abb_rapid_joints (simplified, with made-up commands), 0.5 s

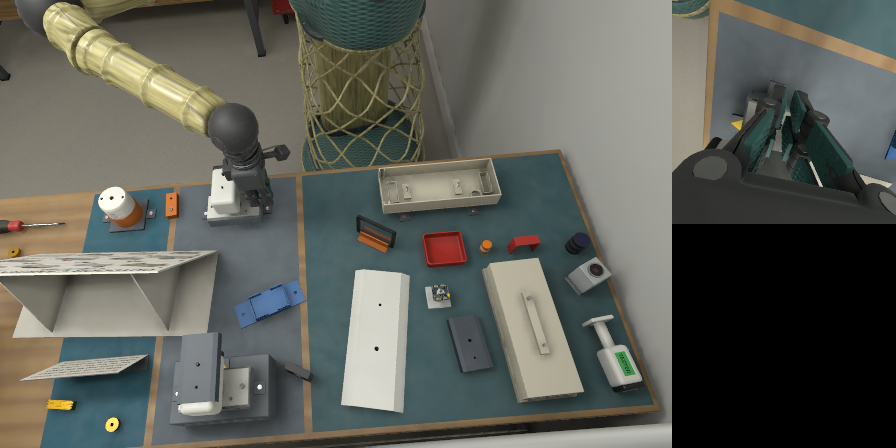R joints 108 75 69 119 92 84 -36, 607 -411 929, 0 0 -100, 98 -18 0, 8. Torso joints 618. Camera 1136 -330 1741, -45 7 -89, 25 97 -5
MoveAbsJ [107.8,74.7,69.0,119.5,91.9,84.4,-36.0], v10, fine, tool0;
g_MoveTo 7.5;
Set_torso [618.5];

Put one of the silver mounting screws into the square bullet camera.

MoveAbsJ [107.1,75.5,68.0,120.6,90.9,83.3,-35.7], v40, fine, tool0;
g_MoveTo 0.1;
